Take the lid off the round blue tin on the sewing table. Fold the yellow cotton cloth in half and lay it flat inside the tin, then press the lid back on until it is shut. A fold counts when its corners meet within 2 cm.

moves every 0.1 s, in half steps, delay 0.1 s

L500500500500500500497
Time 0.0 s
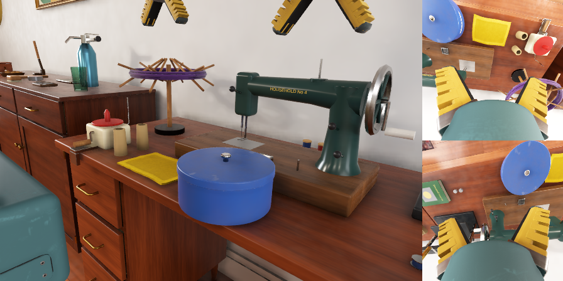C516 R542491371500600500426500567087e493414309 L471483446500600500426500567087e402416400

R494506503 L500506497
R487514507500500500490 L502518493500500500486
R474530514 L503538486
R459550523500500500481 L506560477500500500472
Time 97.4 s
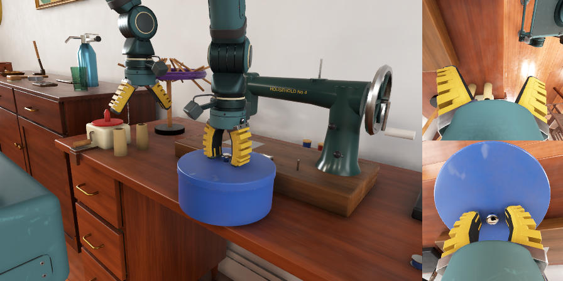C516 R509549390500600500426500567044e494432343 L460534424500600500417500444086e418419392

hold
hold
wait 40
R501504499
R501496499
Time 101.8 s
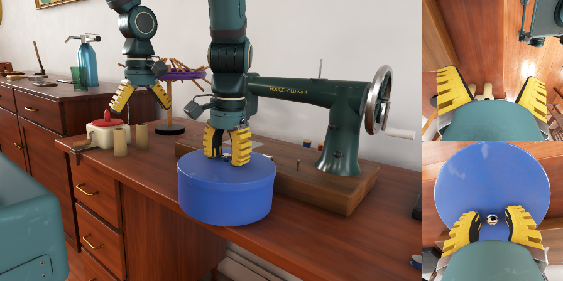C516 R509549390500600500426500567044e494432343 L460534424500600500417500444086e418419392

R501484499 L500500500
R500464500
R500448494500500500517
R506442477e498464452
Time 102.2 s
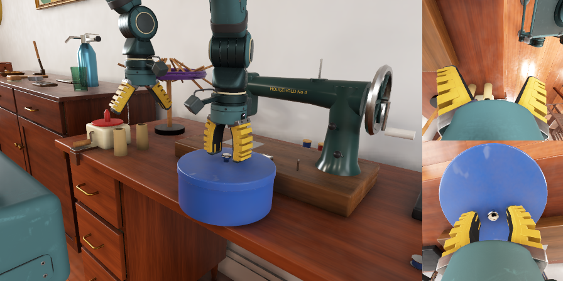C516 R510545389500600500426500567046e493430340 L460534424500600500417500444086e418419392

R511444462500500500535
R514452451
R512458452500500500521
R508472462
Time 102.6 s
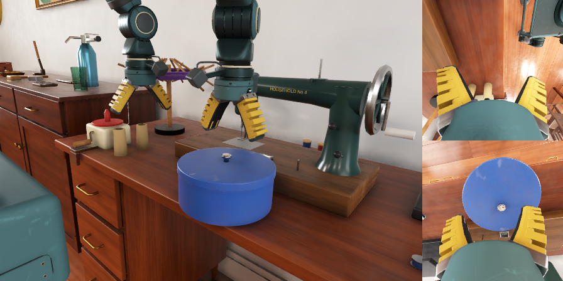C516 R511534382500600500426500567081e492422329 L460534424500600500417500444086e418419392

R506484477
R504494490
hold
hold
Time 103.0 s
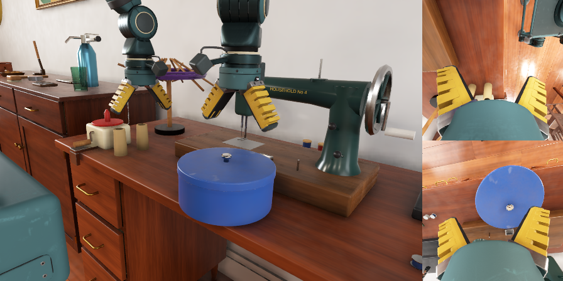C516 R513529377500600500426500567087e492418323 L460534424500600500417500444086e418419392

R500500500
hold
hold
hold
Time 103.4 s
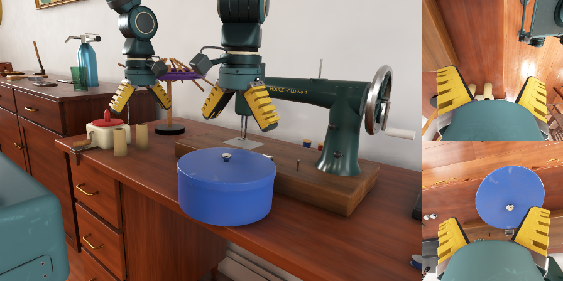C516 R513529377500600500426500567087e492418323 L460534424500600500417500444086e418419392

hold
hold
hold
hold
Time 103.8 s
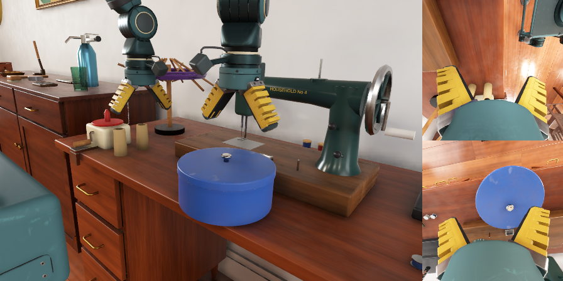C516 R513529377500600500426500567087e492418323 L460534424500600500417500444086e418419392

done
